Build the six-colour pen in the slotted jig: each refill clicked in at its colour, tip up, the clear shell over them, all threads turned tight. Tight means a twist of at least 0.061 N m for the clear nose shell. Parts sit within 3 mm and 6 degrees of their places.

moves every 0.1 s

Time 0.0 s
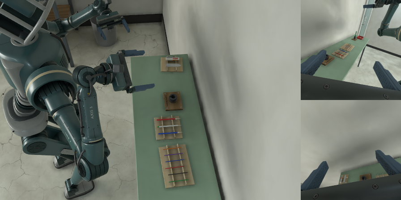C552 R496674421587528541527542413110e450720356 L459721523543511410410502457110e371755577

hold
R500497500 L500497500
R500491500e500490500 L500491500e500491500
R500482500e500482500 L500482500e500482500
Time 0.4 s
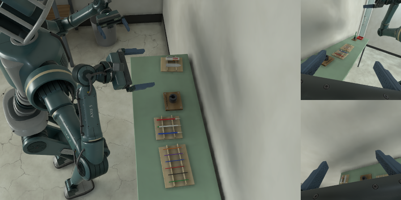C552 R496671421587528541527542413110e450718355 L459718523543511410410502457110e372754577

R500476500e500475500 L500476500e500476500
R500474500e500473499 L500474500e501476501
R500475500e500474499 L500475500e501477501
R500478500e500478500 L500478500e500479500
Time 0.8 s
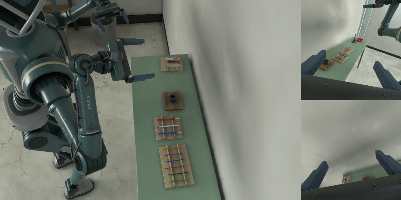C552 R496660421587528541527542413110e450707355 L459707523543511410410502457110e372744577

R500485500e500487502 L500485500e497481498
hold
hold
hold
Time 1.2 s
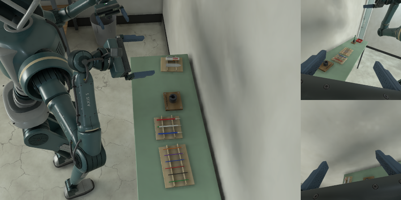C552 R496658421587529541527542413110e450704356 L459705523543511410410502457110e371739577

hold
hold
R500499500 L500499500 B500500499
B503498490
B506495475
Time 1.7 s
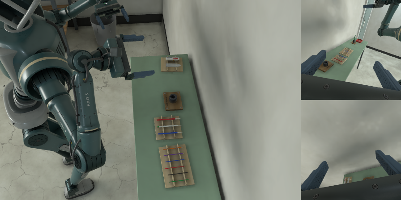C552 R496657420587528540526542413110e450704355 L459704523542511410409502458110e373739577

B511492458
B514490444
B517488435
B517486430
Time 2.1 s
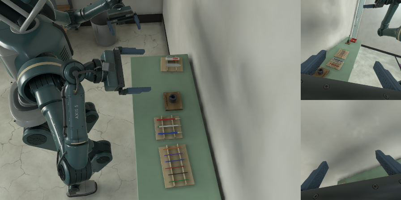C552 R495658404591528529515542410110e439704343 L472705510531511406405502469110e396739574

B517486429
B516487433
B515489442
B511492455
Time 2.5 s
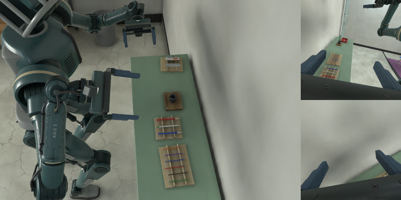C552 R489658376596528508495542409110e423704331 L489705485510511401400502491110e425739566

B507495471
B503498487
hold
hold
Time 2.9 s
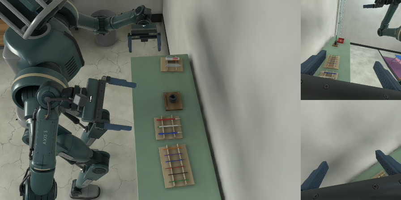C552 R486658369596528503491542410110e418704328 L492705479504511401400502496110e433739562

hold
hold
hold
hold
R502498500501500499500
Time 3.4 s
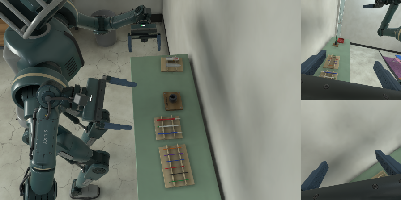C552 R486658370596528503491542410110e418704328 L492704479504511401400502496110e433739563

R505495499503501497500
R509491497504502494500
R512487496506502492500
R514483495508502490500
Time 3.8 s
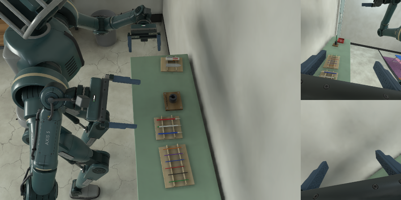C552 R490653368598519503493549413110e418704328 L492705479504511401400502496110e433739563

R516480493509503487500e506507503
R518477492509503485500e508509504
R519474492510503483500e507509503
R519471492510502481500e506508503
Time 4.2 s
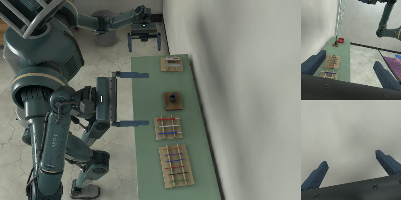C552 R498643365600497500501561421110e421707329 L492705479504511401400502496110e433739563

R518470493509502479500e508509504
R517469495508501477500e509510505
R515470498506499476500e509511506
R512471502504497476500e510511506
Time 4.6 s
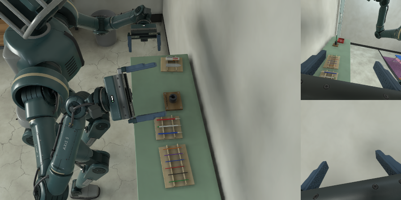C552 R504630363594465498522565428110e424710331 L492704479504511401400502496110e433739563

R510474509501495476500e511511507
R508478517498493476500e512511507
R506484526494491477500e512511508
R504491536490488479500e512510508
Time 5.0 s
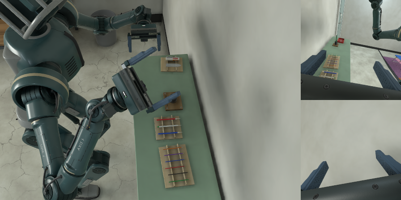C552 R507622369579440507546553429110e429714334 L492705479504511401400502496110e433739563

R503499546487486481500e513509509
R502510556483484484500e514509509
R502521564479482488500e514508509
R501533569476481491500e514507510
